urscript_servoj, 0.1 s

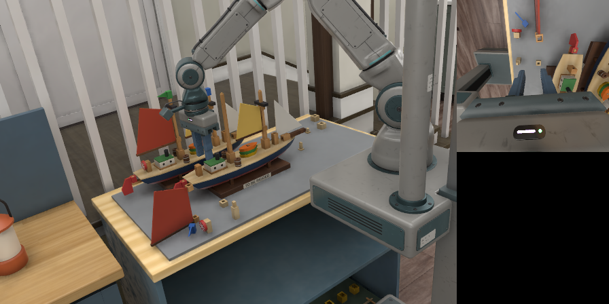R joints -28 32 27 101 -18 52 -33, 397 380 211, 0 -1 -100, 99 12 0, 29. Torso joints 569. Base. Camera -566 868 703, 78 -46 -42, -55 -82 -13
servoj([-0.4940, 0.5532, 0.4732, 1.7651, -0.3176, 0.9066, -0.5826])
rq_move(187)
set_torso([0.569])
set_base([0.000, 0.000, 0.0000])

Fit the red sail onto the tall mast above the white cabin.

servoj([-0.5647, 0.6656, 0.4510, 1.6533, -0.3551, 0.9055, -0.5443])
set_base([0.000, 0.000, -0.0002])
